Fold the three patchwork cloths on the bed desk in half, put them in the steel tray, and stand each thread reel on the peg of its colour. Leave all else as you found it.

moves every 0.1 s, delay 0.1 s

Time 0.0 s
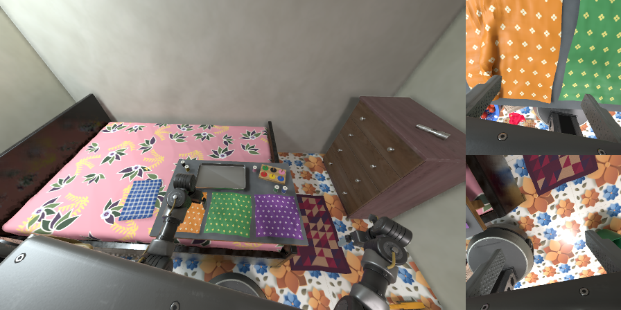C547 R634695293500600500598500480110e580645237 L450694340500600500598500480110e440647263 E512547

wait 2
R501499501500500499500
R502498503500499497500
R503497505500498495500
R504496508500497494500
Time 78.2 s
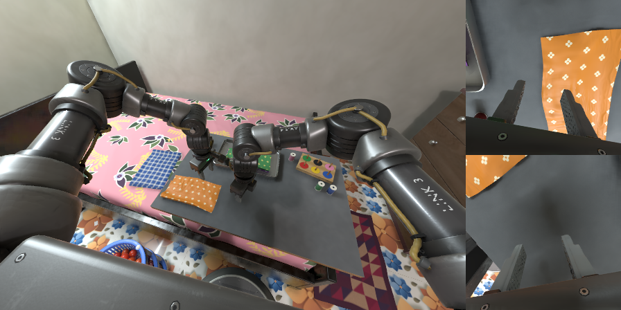C547 R509646327501600501555499584050e563553316 L470646353500600501445501417050e420543340 E512547

L498502496499501501500
R499500499 L499500499
hold
hold
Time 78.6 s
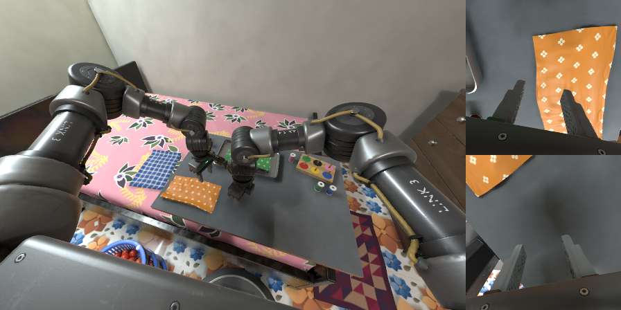C547 R508646326500600500555500583050e563553316 L469646352500600500444500417050e420543340 E512547

hold
B500500504
B500500516
B500500534
R498500500 L498500499 B500500550
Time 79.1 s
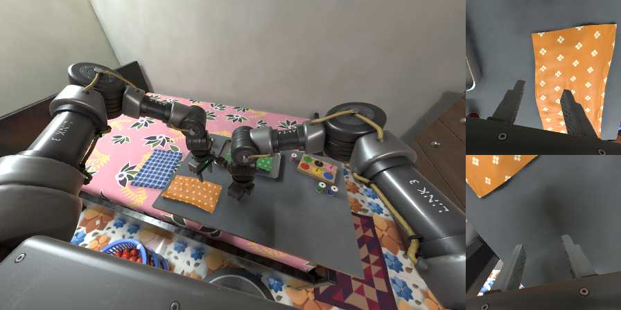C547 R508646326500600501555500583050e560553317 L469646352499600500444500417050e417543339 E512547

B500500560
L498500500 B500500564
B500500563
L501500499500499500500 B500500558
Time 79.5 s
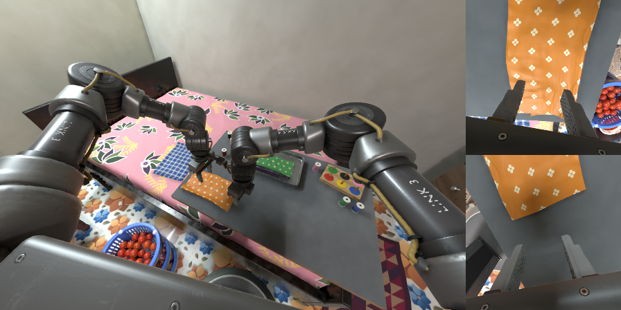C547 R508646326500600500555500583050e561553318 L469646352500600500444500417050e417543338 E512547

B500500547
L501500500500500500500 B500500533
B500500515
R502499500 L503499500
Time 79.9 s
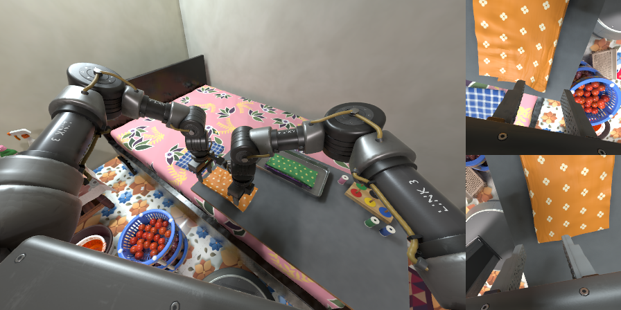C547 R508646326500600500555499583050e563553316 L469646352500600500445500417050e420543340 E512547

hold
hold
L499500500
hold
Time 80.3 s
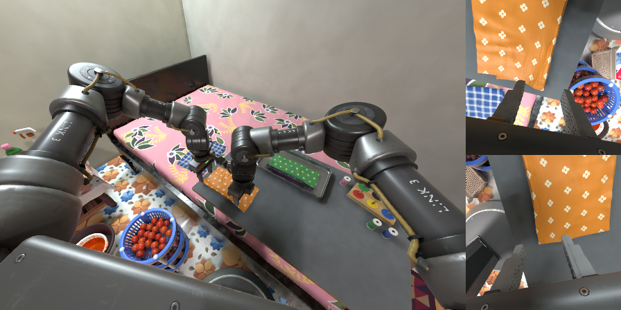C547 R508646326500600501555500583050e563553316 L469646352500600500445500417050e420543340 E512547

hold
hold
R501508499 L501508500
R502517498 L501517501
